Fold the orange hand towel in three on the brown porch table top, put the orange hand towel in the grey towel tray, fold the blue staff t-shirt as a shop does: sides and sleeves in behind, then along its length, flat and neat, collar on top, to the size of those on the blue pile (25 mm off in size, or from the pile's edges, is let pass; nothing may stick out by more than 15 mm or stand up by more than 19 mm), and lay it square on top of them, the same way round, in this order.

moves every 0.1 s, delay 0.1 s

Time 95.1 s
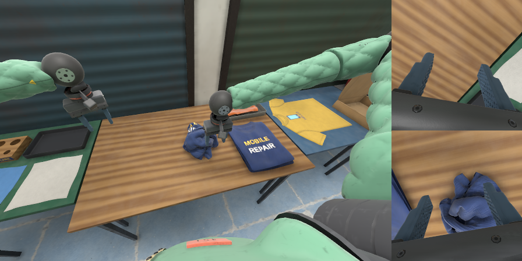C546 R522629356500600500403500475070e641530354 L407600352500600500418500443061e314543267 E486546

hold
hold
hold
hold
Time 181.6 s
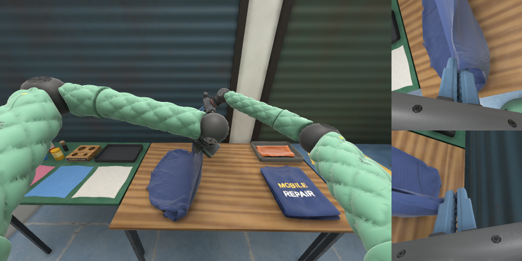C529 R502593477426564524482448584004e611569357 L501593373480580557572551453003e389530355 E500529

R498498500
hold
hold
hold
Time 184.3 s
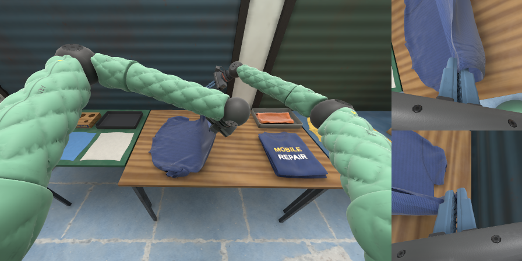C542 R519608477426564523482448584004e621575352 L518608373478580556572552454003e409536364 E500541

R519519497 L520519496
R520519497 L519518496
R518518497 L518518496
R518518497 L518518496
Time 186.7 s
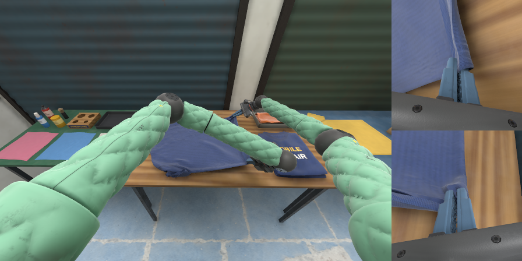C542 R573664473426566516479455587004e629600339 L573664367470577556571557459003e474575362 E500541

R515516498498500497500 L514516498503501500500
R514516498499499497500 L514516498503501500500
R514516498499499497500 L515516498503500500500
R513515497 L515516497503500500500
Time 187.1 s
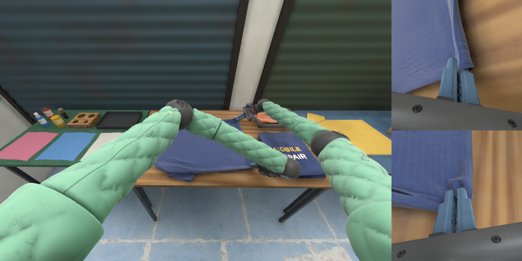C542 R579671473428568514476457587004e627602340 L578671367470575559570559460003e480579360 E500541

R508508497499500498500 L508509498
R503501498 L501501499
L499498499
hold
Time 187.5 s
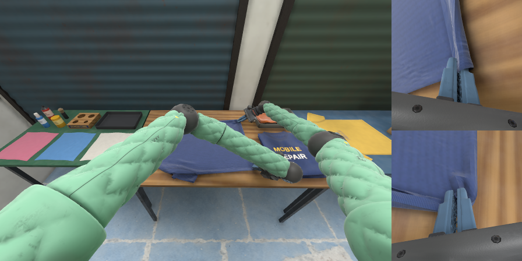C542 R582675472429570513475459588004e625603341 L582675367470574560570560461003e485582357 E500541

hold
hold
R501494499500500506500 L501495498
R502490499501499513500 L502491498
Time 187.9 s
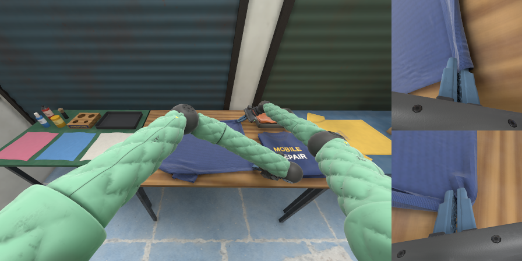C542 R582674473429569513476459588004e625603341 L582675367470574560570560461003e485582357 E500541

R502490498501499515500 L502490498
R501490497500499514510 L502490498500500500510
R501491497500499508500 L502492498500500500508
R501494497500500503523 L502494498500500500518
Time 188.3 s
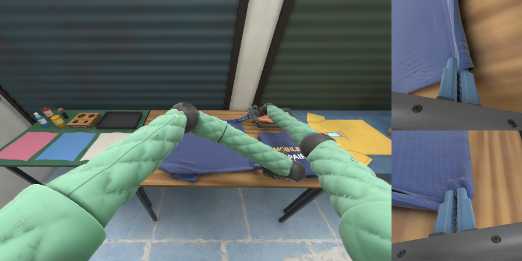C542 R584671473415552512484454587011e619607343 L583671366470574560570560461003e486580357 E500541

R502495498 L502496497
R502495498500500499513 L502497498500500500520
R501494498 L501497498
R502493497 L501495498500500500504
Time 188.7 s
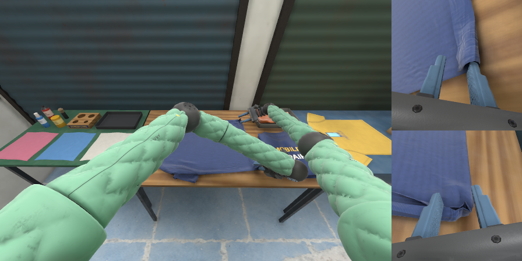C542 R585670473415552512484454587040e618606344 L584670366470574560570560461031e487580357 E500541

R507486497 L504487493
R513478497 L507479487500500500506
R516474496e489484512 L508476484
R514475496501500499500 L507477486500500499500e504501498
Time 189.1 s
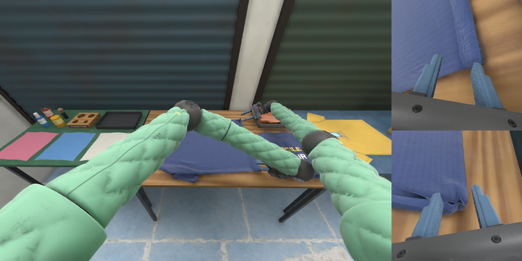C542 R590664473416552512484454587040e620604343 L587664362470574560570560461041e488578357 E500541

R509476496502499493500 L499479494498501498500e492502503
R501480493503497487500 L490483502496502496500e480501508
R500481493504496485500 L487484506495503495500e477499509
R500480493505496484500 L487484505494503496500e476496509
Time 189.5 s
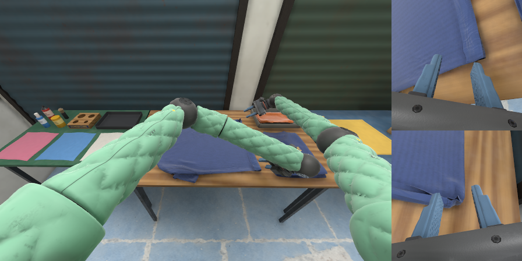C542 R593656472423562511475454585040e629597340 L585656361475578557572555457041e484577359 E500541

R500481491504496484500 L487484504495503496500
R501481491504496485500 L489484504495503495500
R500481492504496485500 L489484505495503496500
R500481492504496484500 L488484505494503496500
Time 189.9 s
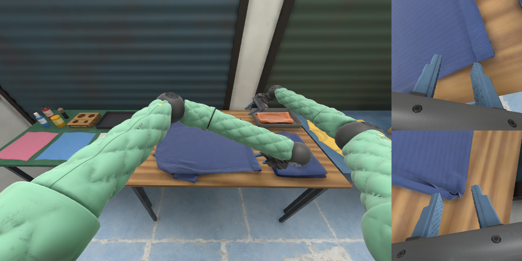C542 R594647469441580512457457579040e641585336 L580649364484584551573545448041e470573364 E500541

R499481492504495484500 L488484504494502496500
R501482492504496485500e500482504 L488485504495502495500
R500488495503498491500 L492491502
L498496500
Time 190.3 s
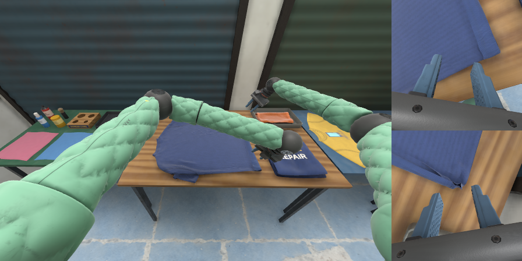C542 R594641466457589514445462575040e645578334 L576643366490589545573537443041e461571366 E500541

R500499498
hold
hold
hold
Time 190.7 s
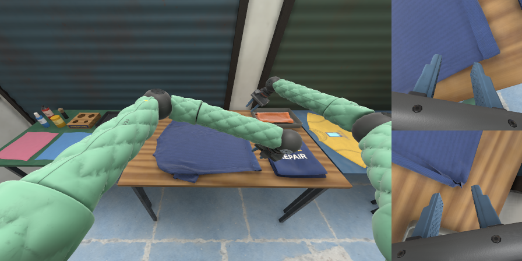C542 R594641466458590514445462574040e645577334 L576643366490589545573537443041e460571366 E500541

R498496498 L497498498
R497496498 L496498498
hold
hold
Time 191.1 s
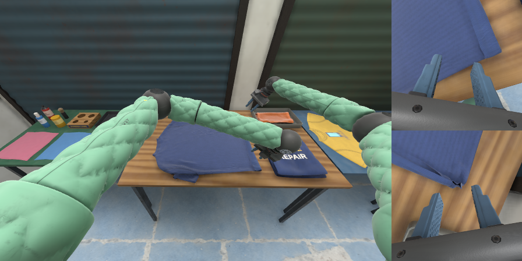C542 R594641466458590514445462574040e646576334 L576643366490589545573537443041e460571366 E500541

hold
hold
L485494500499494497500
L471490501499488494500
L465489502499486493500
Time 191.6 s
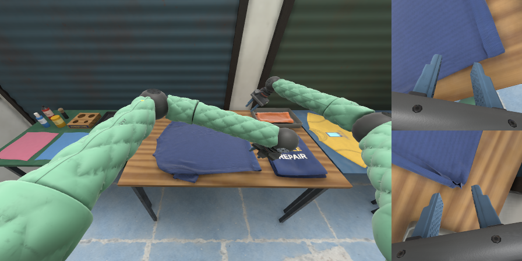C542 R594641466458590514445462574040e645576334 L569641366490589544580534450041e452572367 E500541

L466489501498485493500
L467490501498485493500
L468490501498485493500
L467490501498485494500
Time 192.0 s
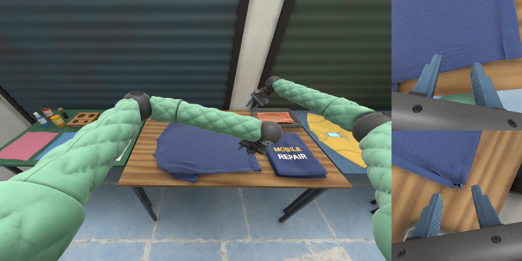C542 R594641466458590514445462574040e646576334 L555637367491592539592523469041e437575368 E500541

L467490501499485494500
L467490501499485493500
L467490502498485493500
L467490501498486494500
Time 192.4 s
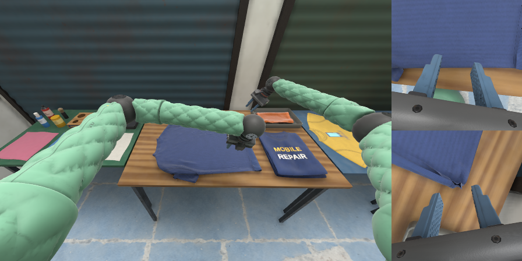C542 R594641466458590514445462574040e646576334 L543634368492593535598513488041e425578367 E500541

L467490501499485494500
L466490502499485493500
L467490501498486493500
L466490501498485493500
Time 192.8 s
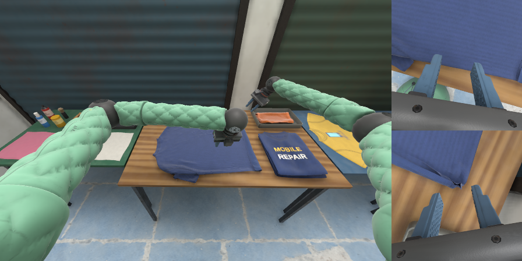C542 R595641466458590514445462574040e646576334 L528630369494595531599503510041e409581364 E500541

L467490502499485494500
L467489502499485494500
L467490501498485493500
L467490501498485493500
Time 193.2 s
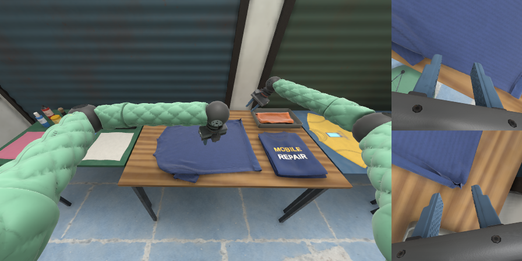C542 R595641466458590514445462574040e647577334 L513625371498596527593492536041e389584357 E500541

L465490502498485494500
L462492502498485494500
L458493502498485494500
L456494503498485495500
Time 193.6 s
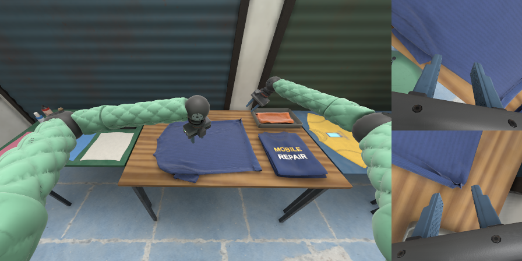C542 R595641466458590514445462574040e647577334 L498623372501597525583485554041e376585351 E500541

L455494504498484495503
L455494503498484495500
L455494503498484495500
L456493503497484495500
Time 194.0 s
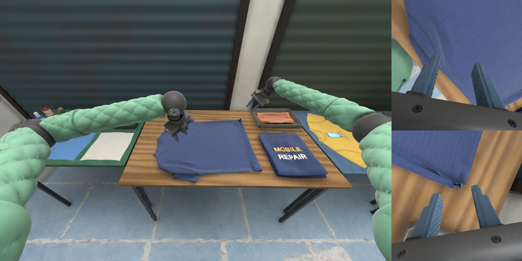C542 R595641466458590514445462574040e647577334 L479620374503597522566481573044e357586339 E500541

L456493503497484495500e467495471
L456494503498485495500
L456494503498485495503
L455494503498484495500
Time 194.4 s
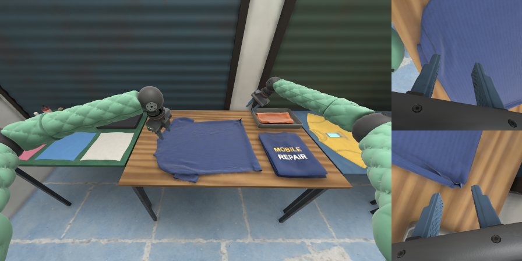C542 R595641466458590514445462574040e647577334 L457618376506598519542480589046e338583321 E500541

L455493504498484495500
L456494503497485495500
L456494504498484495500
L456494503498484495500
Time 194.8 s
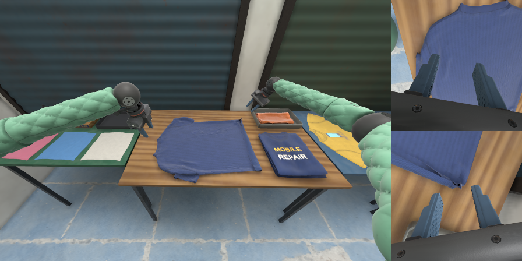C542 R596641466458590514445462574040e648577334 L441616378509598517521481596047e328581309 E500541

L455494503498484495500
L455493503498484495500e482488470
L456494503498484495503
L456494504498484495500
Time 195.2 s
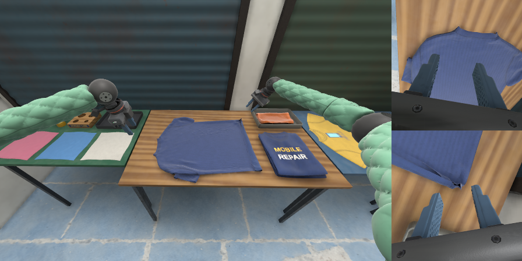C542 R596640466458590514445462574040e648577335 L419613380513598517492484598048e316574289 E500541

L456493504497484495500
L457493503497485495500
L460494503498486495500
L475496501499491497500
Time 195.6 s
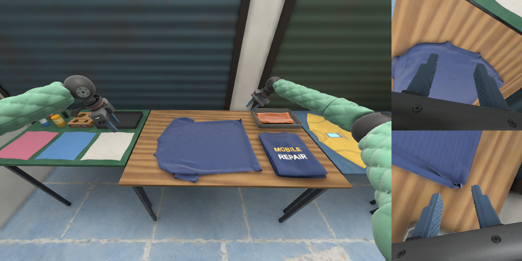C542 R596640466458590514445462574040e648577335 L402611382517597516471489595050e311571279 E500541

L493497499
hold
hold
L502499499
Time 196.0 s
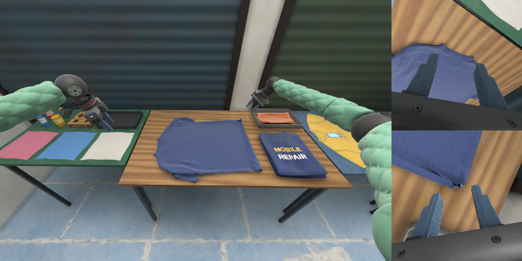C542 R596641467458590514445462574040e648577335 L397611383518597517466490593050e309569274 E500541

hold
L502498498
L503498498
L504499499
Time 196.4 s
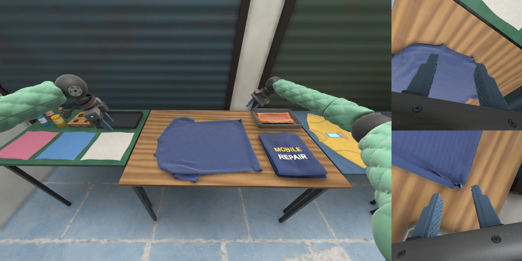C542 R596640466458590514445462574040e648577335 L398611382518597517466490593050e310570274 E500541

hold
hold
hold
L502500500500500500508
L511510505499502502500
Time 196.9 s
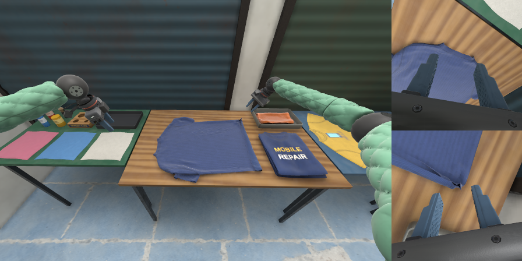C542 R596640466458590514445462574040e648577335 L399611383518597517466490593050e310570275 E500541

L521522512498504503515
L525527515498504504500
L526529516497504504507e520519541
L525528515497505504500
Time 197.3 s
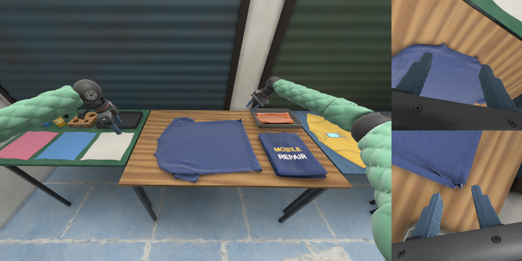C542 R596641467458590514445463574040e647577335 L407621388514598513471492595071e316577289 E500541

L524525514498505504507
L525527513498505504500
L525527514498505504507
L524527515498505503500
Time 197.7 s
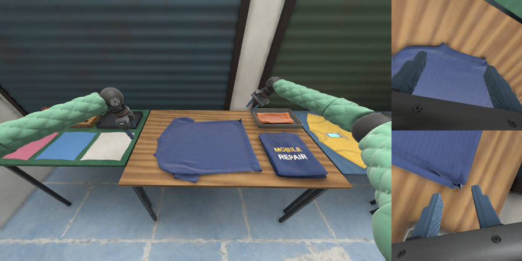C542 R596641466458590514445462574040e648577334 L416633394510599508478494597079e322583299 E500541

L524527515497505503507
L524527515497504504500
L525527515498504504507
R500498498 L524527515498505504500e530515531
